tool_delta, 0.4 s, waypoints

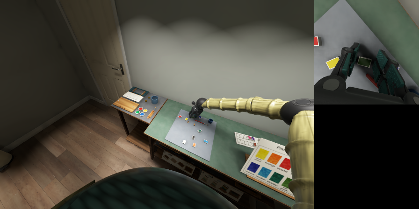R 351 787 669, -2 96 28, 100 1 5, 42. Camera 825, 0 69 72, 100 0 0

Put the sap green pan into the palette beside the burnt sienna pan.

R500500500500500500478
